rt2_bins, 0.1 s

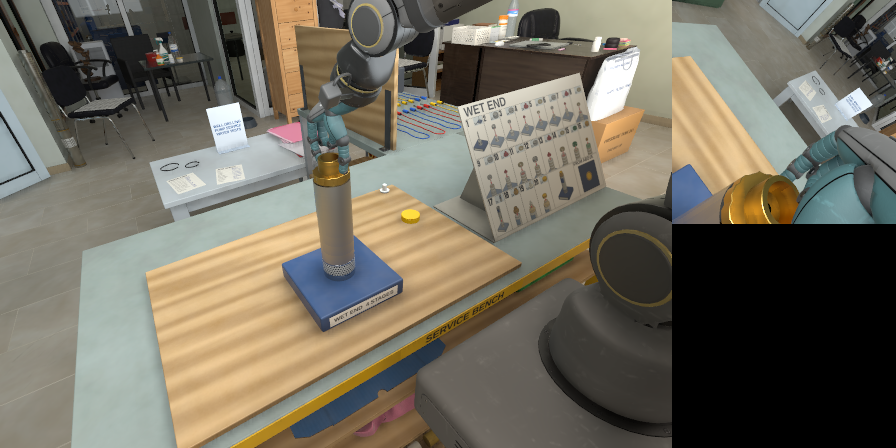R 441 135 1051, -2 0 -100, 99 16 -2, 30, tips 13 10 105, 12 69 105, 6 37 62. Base. Camera -7 364 1273, 74 -38 -56, -50 -86 -7

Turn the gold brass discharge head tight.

0 128 128 129 128 127 165 162 128 128 128 128 128 128 128 128 128 128 128 128
